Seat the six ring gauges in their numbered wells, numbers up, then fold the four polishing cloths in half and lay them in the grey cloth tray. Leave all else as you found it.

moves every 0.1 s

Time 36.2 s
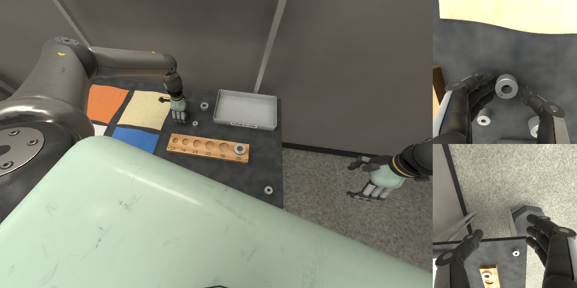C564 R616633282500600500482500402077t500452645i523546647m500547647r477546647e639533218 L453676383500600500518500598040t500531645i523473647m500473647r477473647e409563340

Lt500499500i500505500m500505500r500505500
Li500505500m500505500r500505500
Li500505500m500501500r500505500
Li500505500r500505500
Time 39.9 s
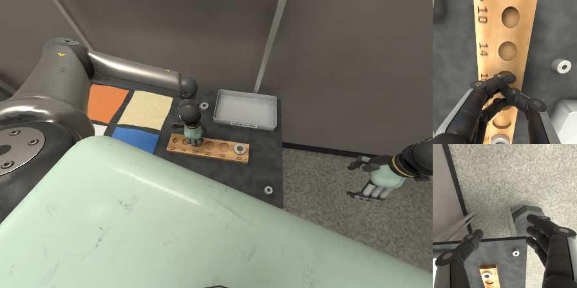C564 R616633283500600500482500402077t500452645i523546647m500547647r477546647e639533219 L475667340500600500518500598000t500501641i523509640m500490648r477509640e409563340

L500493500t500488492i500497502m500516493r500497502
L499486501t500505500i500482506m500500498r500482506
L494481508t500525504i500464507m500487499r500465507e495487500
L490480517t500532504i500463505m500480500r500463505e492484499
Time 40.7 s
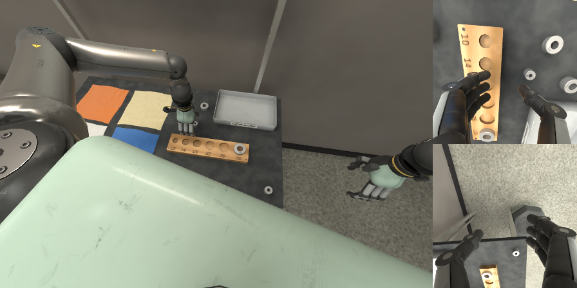C564 R616634283500600500482500402077t500452645i523546647m500547647r477546647e639533219 L467658356500600499518501598053t500535645i523465647m500464647r477465647e402556338

L479498538
L479499538
L480500537t500501500
L481501536
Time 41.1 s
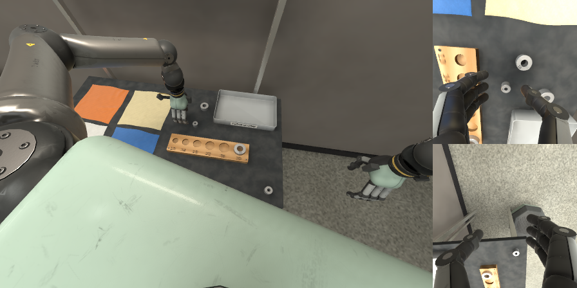C564 R616634283500600500482500402077t500452645i523546647m500547647r477546647e639533219 L458658373500600499518501598058t500538645i523463647m500463647r477463646e401555338

L484507529
L489514519
L493515509
L498512503
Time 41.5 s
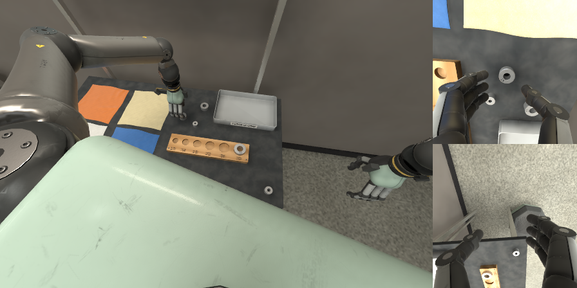C564 R616634282500600500482500402077t500452645i523546647m500547647r477546647e639533218 L453663383500600499518501598058t500539645i523463647m500463647r477463646e404557339

L500507499
hold
hold
hold
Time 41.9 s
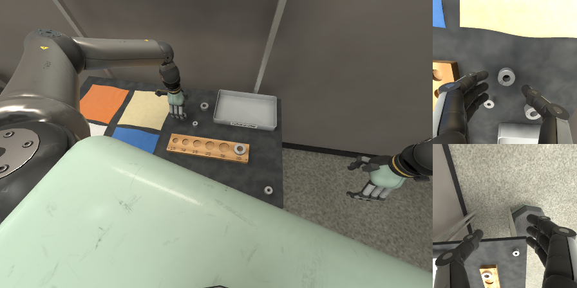C564 R616633282500600500482500402077t500452645i523546647m500547647r477546647e639533219 L453665383500600500518500598058t500539645i523463647m500463647r477463646e405558339

L499503499
L500508499
L500513500
L500516500e508505503
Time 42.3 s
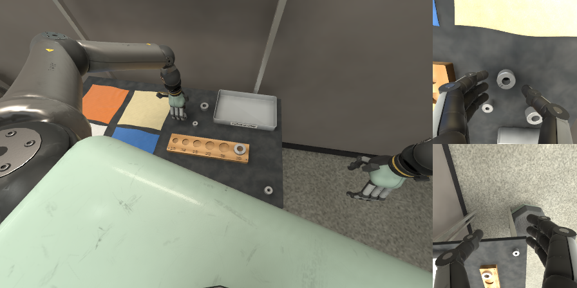C564 R616633282500600500482500402077t500452645i523546647m500547647r477546647e639533219 L453670383500600500518500598058t500539645i523463647m500463647r477463646e406560340

L500517499
L500515499
L499513499
L500509499
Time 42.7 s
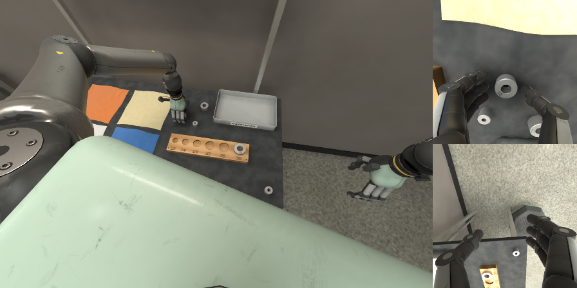C564 R616633282500600500482500402077t500452645i523546647m500547647r477546647e639533218 L453676383500600500518500598058t500539645i523463647m500463647r477463646e408562340

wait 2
L500499499
hold
Lt500498500i500502500m500502500r500502500
Lt500495500i500505500m500505500r500505500
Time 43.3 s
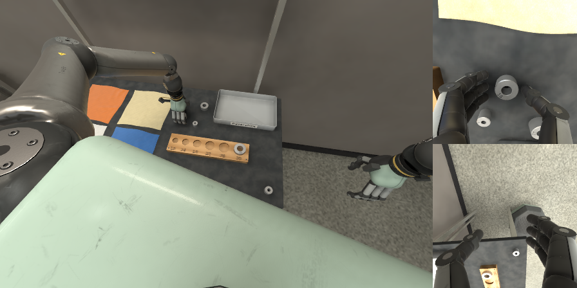C564 R616633282500600500482500402077t500452645i523546647m500547647r477546647e639533218 L453677383500600500518500598057t500538645i523464647m500464647r477464646e409563340

hold
Lt500495500i500505500m500505500r500505500
Lt500495500i500505500m500505500r500505500
Lt500495500i500505500m500505500r500505500
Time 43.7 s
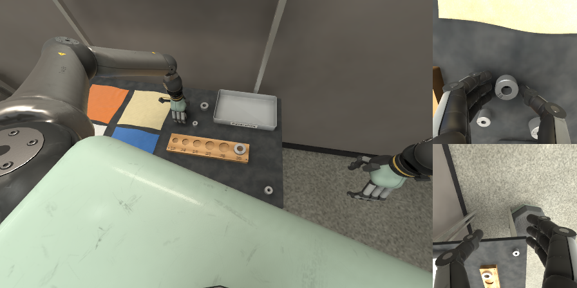C564 R616633282500600500482500402077t500452645i523546647m500547647r477546647e639533218 L453677383500600500518500598045t500533645i523470647m500470647r477470646e409563340

Lt500495500i500505500m500505500r500505500
Lt500494500i500505500m500505500r500505500
Lt500500499i500505500m500505500r500505500
L499499499t500501500i500505500m500505500r500505500
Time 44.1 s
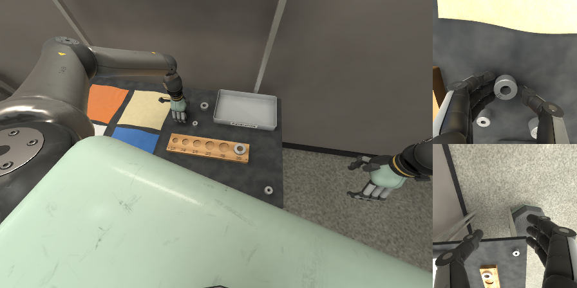C564 R616633282500600500482500402077t500452645i523546647m500547647r477546647e639533218 L453677383500600500518500598038t500530645i523476647m500475647r477476646e409563340

Li500505500m500501500r500505500
Li500505500r500505500
Li500505500r500505500
Li500505500r500505500
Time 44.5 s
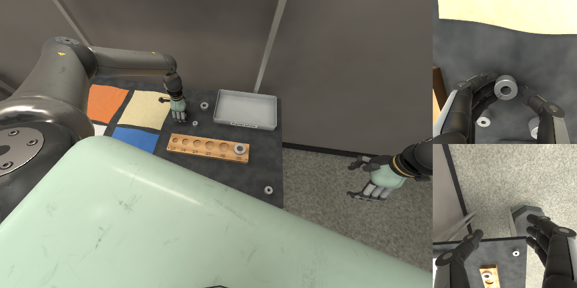C564 R616633282500600500482500402077t500452645i523546647m500547647r477546647e639533218 L453676383500600500518500598039t500531645i523481647m500474647r477482646e409563340

Li500505500r500505500
Li500505500r500505500
Li500505500r500505500
Li500505500r500505500
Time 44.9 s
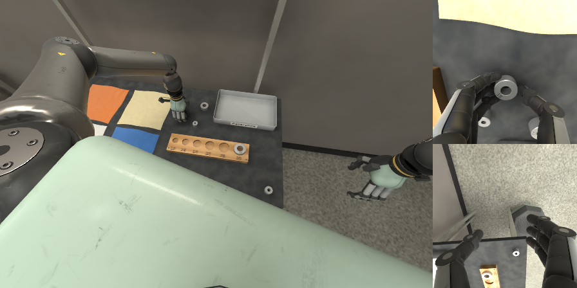C564 R616633282500600500482500402077t500452645i523546647m500547647r477546647e639533218 L453677383500600500518500598039t500531645i523486647m500474647r477487647e409563340

Li500500499r500505500
Lr500505500
Lr500505500
Lr500506500
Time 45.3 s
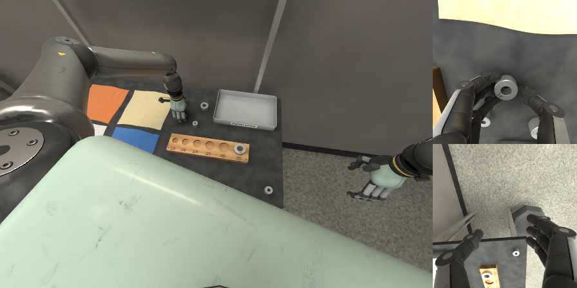C564 R616633282500600500482500402077t500452645i523546647m500547647r477546647e639533218 L453677383500600500518500598039t500531645i523485646m500475647r477492647e409563340

Lt500490498i500504499m500505499r500504498
Lt500482494i500509497m500510497r500507495
Lt500475491i500512496m500513496r500510494
Lt500480493i500511496m500512496r500508496
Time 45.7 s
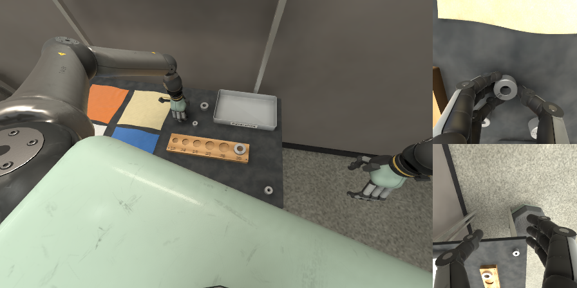C564 R616633282500600500482500402077t500452645i523546647m500547647r477546647e639533218 L453677383500600500518500598034t500527644i523486646m500476647r477497644e409563340

Lt500483495m500512497r500505499
Lr500502500
hold
hold
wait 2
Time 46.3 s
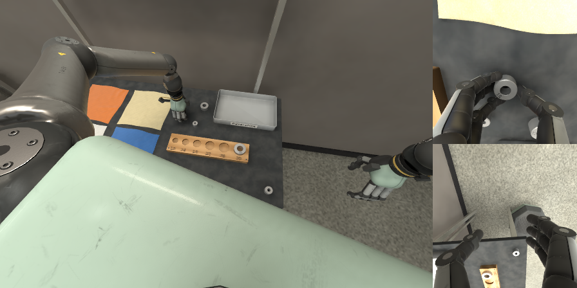C564 R616633282500600500482500402077t500452645i523546647m500547647r477546647e639533218 L453677383500600500518500598034t500528644i523487646m500476647r477497645e409563340

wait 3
Li500512496m500513496r500501500
hold
hold
L500498499
L500496499
L500493499
L500491499
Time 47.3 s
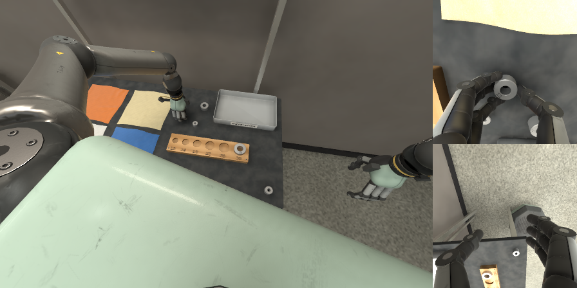C564 R616633282500600500482500402077t500452645i523546647m500547647r477546647e639533218 L453675383500600500518500598034t500528644i523487646m500476647r477497645e408562340

L500490499
L500489499t500481494i500513495m500514496
L499489499t500479493i500514494m500515495r500502499
L499491499t500476491i500515493m500516494r500503498
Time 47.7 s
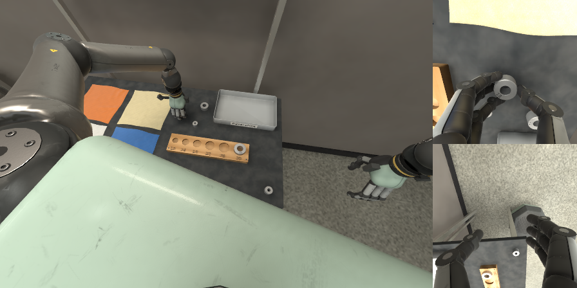C564 R616633282500600500482500402077t500452645i523546647m500547647r477546647e639533218 L453671383500600500518500598034t500527644i523487646m500476647r477497645e407560340

L500494499t500475491i500516493m500517495
L500497499m500517494r500503499
hold
hold
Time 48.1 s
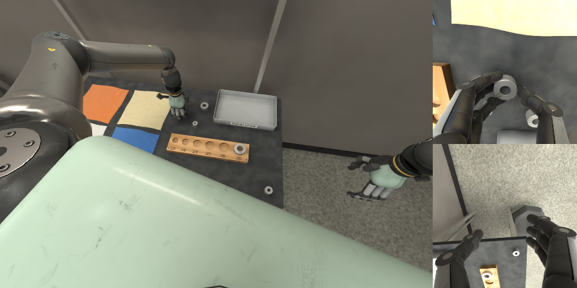C564 R616633282500600500482500402077t500452645i523546647m500547647r477546647e639533218 L453670383500600500518500598033t500527644i523487646m500476647r477497645e407560340

L500494499
L500488498
L501482496
L503478491
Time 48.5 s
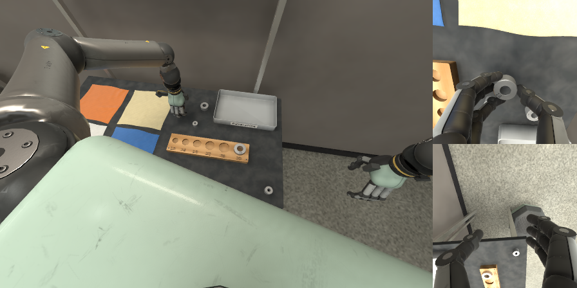C564 R616633282500600500482500402077t500452645i523546647m500547647r477546647e639533218 L454665382500600500518500598033t500527644i523487646m500476647r477497645e405558339

L509480482
L514486473
L516491467i500517493m500518494r500502500
L517495465
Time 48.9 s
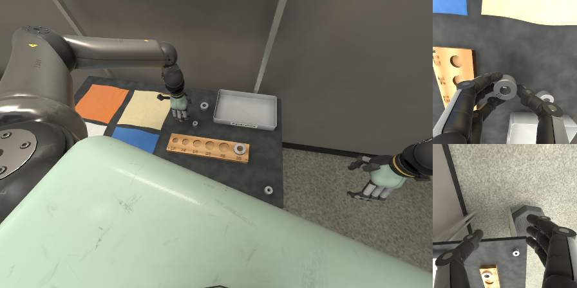C564 R616633282500600500482500402077t500452645i523546647m500547647r477546647e639533218 L460659370500600500518500598033t500527644i523487646m500476647r477497646e402556338

L517498464e502500501
L517498465e506500503
L518498465
L517499464
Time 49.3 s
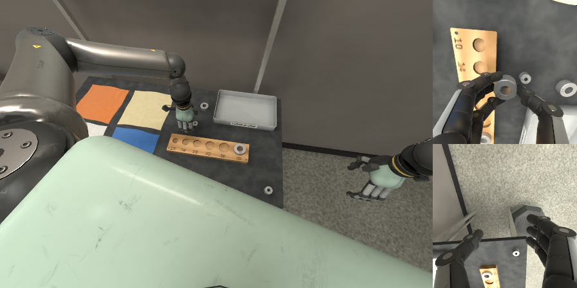C564 R616634282500600500482500402077t500452645i523546647m500547647r477546647e639533219 L467660355500600500518500598033t500527644i523487646m500476647r477497646e402556338

L517499466
L515500469
L513504473
L510509478
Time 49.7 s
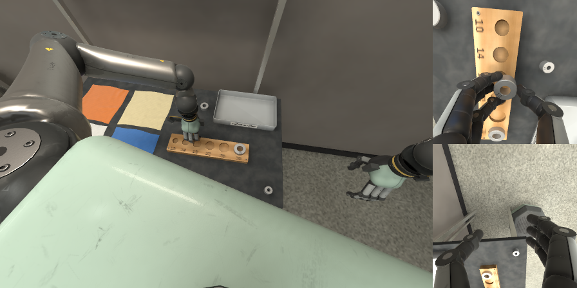C564 R616634283500600500482500402077t500452645i523546647m500547647r477546647e639533219 L473661342500600500518500598033t500527644i523487646m500476647r477497646e406559340

L506513485
L503514492
L500512497
L499508499
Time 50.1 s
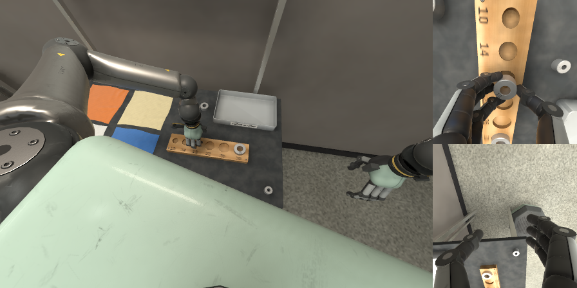C564 R616634283500600500482500402077t500452645i523546647m500547647r477546647e639533219 L475667339500600500517500598033t500527644i523487646m500476647r477497646e409563340

L499504499t500476491i500517492r500501500
hold
hold
hold
L500501500
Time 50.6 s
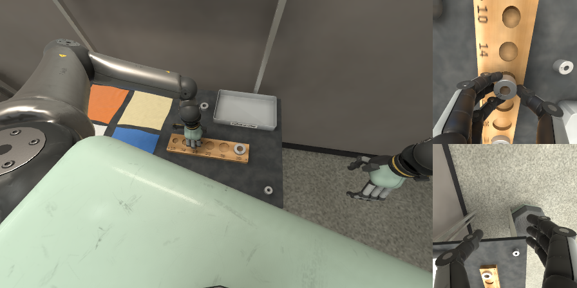C564 R616634283500600500482500402077t500452645i523546647m500547647r477546647e639533219 L475668339500600500518500598033t500527644i523487646m500476647r477497646e409564340

L500504500
L499506499
L499506499
L499506499
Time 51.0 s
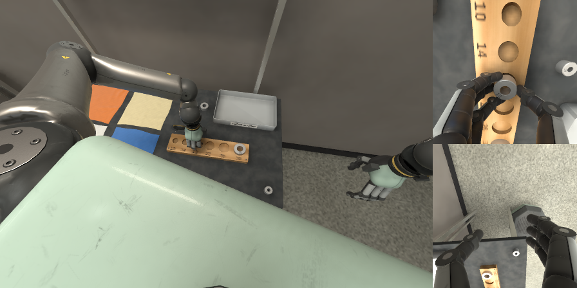C564 R616634283500600500482500402077t500452645i523546647m500547647r477546647e639533219 L475671339500600500518500598033t500527644i523487646m500476647r477497646e409565340

L500505499
L500503499
L500502500
L500503500
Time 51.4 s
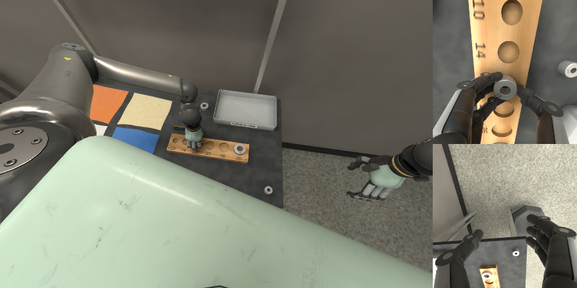C564 R616634283500600500482500402077t500452645i523546647m500547647r477546647e639533219 L475672340500600499518501598033t500527644i523487646m500476646r477497646e410566340

hold
hold
L500501500t500487496i500509496m500509497r500501500
L499500499t500501500i500501500m500501500r500501500
Li500499500m500499500r500499500
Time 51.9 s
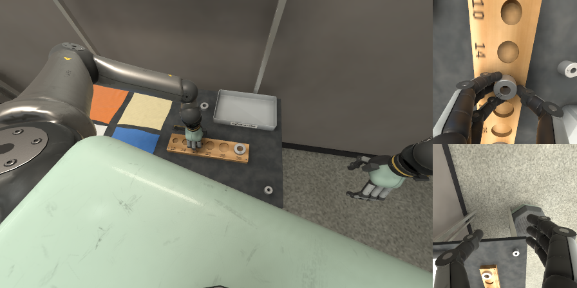C564 R617634283500600500482500402077t500452645i523546647m500547647r477546647e639533219 L475672340500600499518501598035t500528644i523486646m500475646r477497646e410566340

L500500499
Lt500500499i500499500m500499500r500498500
Lt500501500m500499500r500497500
Lt500504500i500495500m500495500r500492500
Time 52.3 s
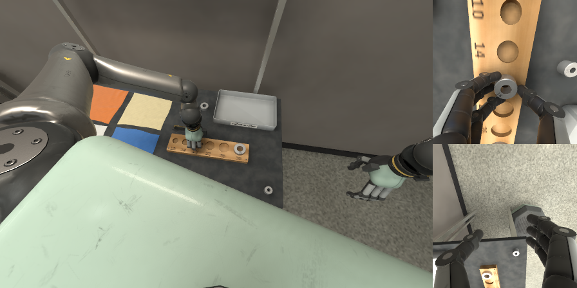C564 R616634283500600500482500402077t500452645i523546647m500547647r477546647e639533219 L475672340500600500518500598038t500530644i523485646m500474646r477496646e410566340

Lt500509500i500486500m500489500r500484500
L499499499t500514500i500482499m500484500r500482499
Lt500513500i500478499m500482500r500477500
Lt500507500i500485500m500489500r500481501
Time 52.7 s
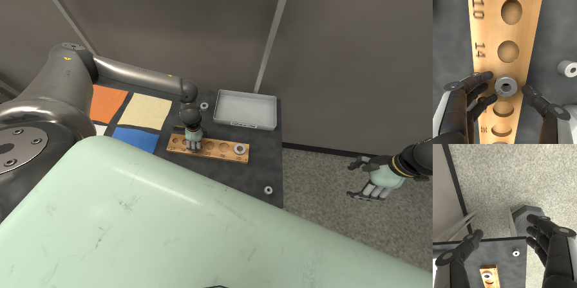C564 R616634283500600500482500402077t500452645i523546647m500547647r477546647e639533219 L475672340500600500518500598063t500541645i523468646m500460646r477477645e410566340

Lt500502500i500494501m500499500r500486501
L499498499t500497501i500502501r500499501
L499491499t500494500i500505500m500507500e501493502
L499483501i500505500m500509500
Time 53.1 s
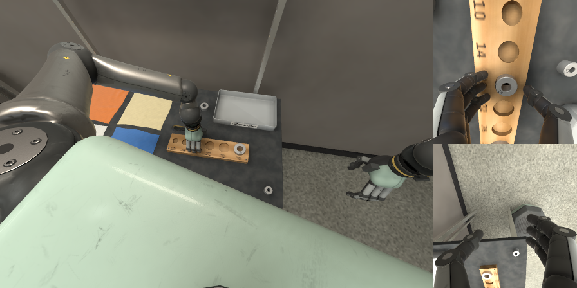C564 R616634283500600500482500402077t500452645i523546647m500547647r477546647e639533219 L475670339500600500518500598064t500541645i523463646m500459646r477467647e409565340

L498473507t500495500i500505500m500506500
L497468515t500495500i500504500m500505500
L495476530t500495500m500505500
L492489540t500498500i500501500m500501500r500501500
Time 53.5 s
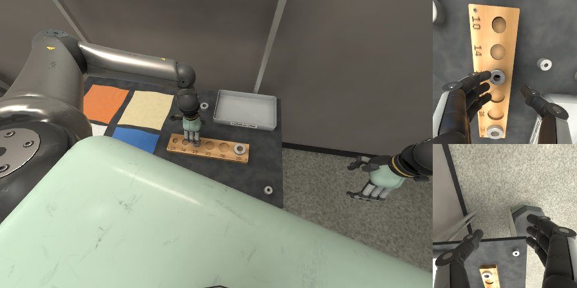C564 R616634283500600500482500402077t500452645i523546647m500547647r477546647e639534219 L474659347500600500518500598052t500535645i523468646m500466646r477469647e407558341

L492496545t500491499i500505500m500504500r500505499
L492500544t500498500i500501500m500502500r500500499
L493508537t500494499i500503500m500503500r500502500
L494515527t500502500i500498500m500501500r500497500
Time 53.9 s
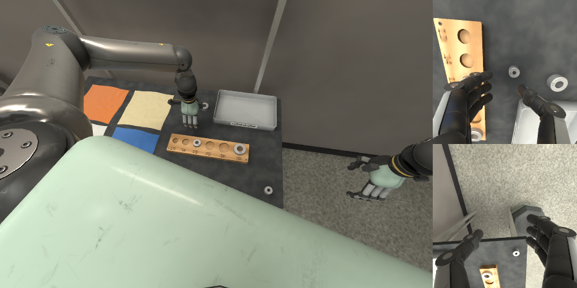C564 R616634282500600500482500402077t500452645i523546647m500547647r477546647e639533219 L471660366500600499518501598044t500531644i523471646m500469646r477471646e409558341

L496516514
L499514504r500498500
L499508500
Le503497502
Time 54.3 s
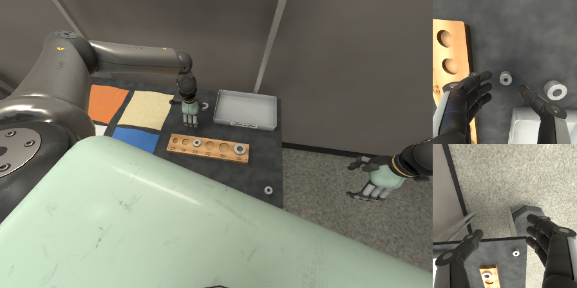C564 R616634282500600500482500402077t500452645i523546647m500547647r477546647e639533219 L470666370500600499518501598045t500532644i523469646m500469646r477469646e411560342

hold
L500499499
L500500499
L500505499
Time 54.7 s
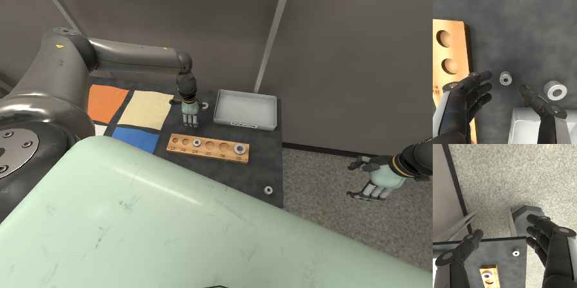C564 R616633282500600500482500402077t500452645i523546647m500547647r477546647e639533219 L470666370500600500518500598046t500533644i523469646m500469646r477469646e411559342

L500511499
L500516499
L500518499
L499516499
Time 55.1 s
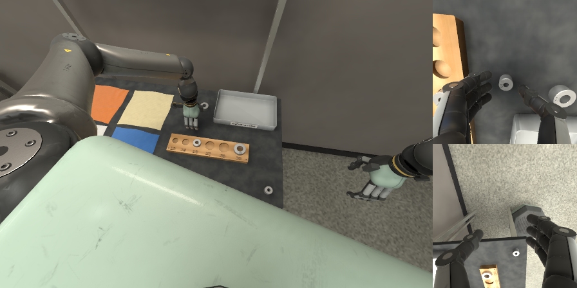C564 R616633282500600500482500402077t500452645i523546647m500547647r477546647e639533219 L470673370500600500518500598046t500533644i523469646m500469646r477469646e414562342

L499512499
L499507499
hold
hold
L500500499t500499500i500501500m500501500r500501500
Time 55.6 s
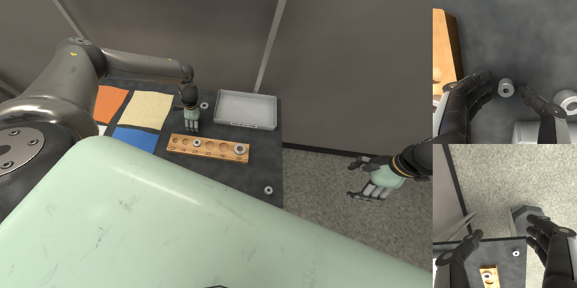C564 R616633282500600500482500402077t500452645i523546647m500547647r477546647e639533219 L470676370500600500518500598046t500533644i523469646m500469646r477469646e414564342

L500501499t500496500i500505500m500505500r500504500
L499501499
Lt500496500i500505500m500504500r500504500
Lt500496500i500505500m500504500r500504500
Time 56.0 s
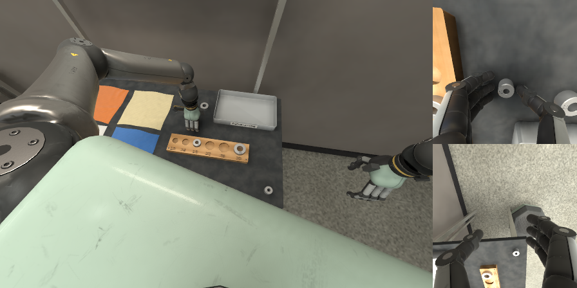C564 R616633282500600500482500402077t500452645i523546647m500547647r477546647e639533218 L470677370500600500518500598038t500529644i523473646m500474646r477473646e415564342

Lt500496500i500504500m500504500r500504500
Lt500496500i500504500m500504500r500504500
Lt500496500i500504500m500504500r500504500
Lt500496500i500504500m500504500r500504500
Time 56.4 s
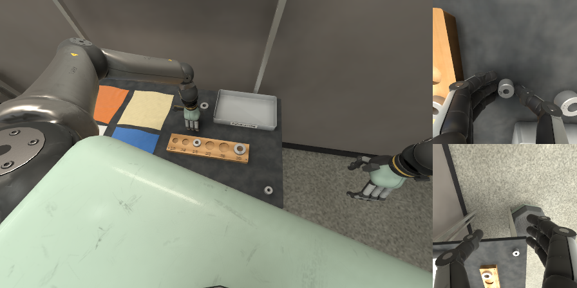C564 R616633282500600500482500402077t500452645i523546647m500547647r477546647e639533219 L470677370500600500518500598029t500525644i523478646m500478646r477477646e415564342

Lt500496500i500504500m500504500r500504500
Lt500502500i500504500m500504500r500504500
Li500504500m500499500r500504500
Lt500502500i500504500m500499500r500504500
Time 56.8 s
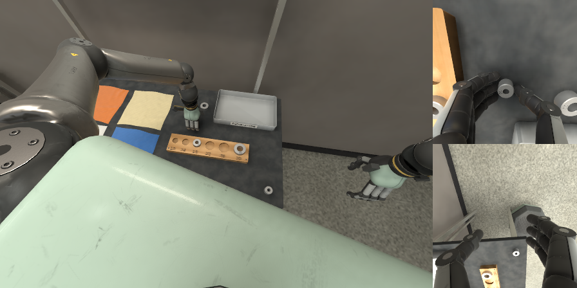C564 R616633282500600500482500402077t500452645i523546647m500547647r477546647e639533219 L470677370500600500518500598027t500525645i523483646m500481647r477482646e415564342

Li500504500r500504500
Li500504500r500504500
Li500504500r500504500
Li500505500r500504500
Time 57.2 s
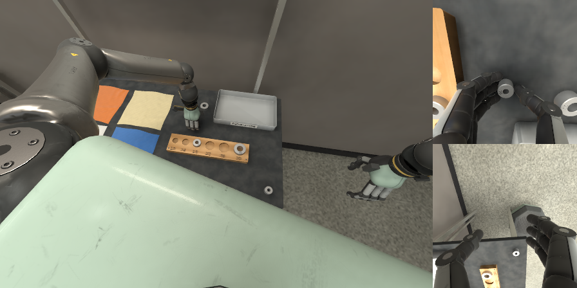C564 R616633282500600500482500402077t500452645i523546647m500547647r477546647e639533218 L470677370500600500518500598028t500526645i523487646m500480647r477487646e415564342

Li500505500r500504500
Li500505500r500504500
Li500505500r500504500
Li500504500r500504500
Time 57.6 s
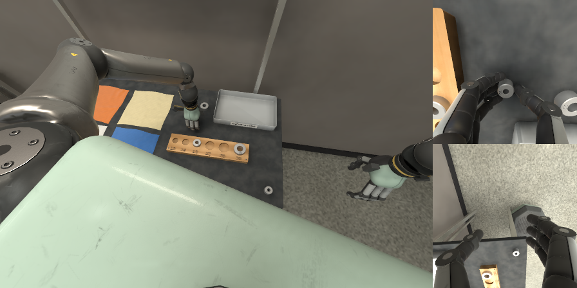C564 R616633282500600500482500402077t500452645i523546647m500547647r477546647e639533219 L470677370500600500518500598028t500526645i523493647m500480647r477491646e415564342

Lr500504500
Lt500496499i500502499m500502499r500501499
Lt500486496i500506497m500508498r500505497
Lt500498500i500501500m500503500r500502500
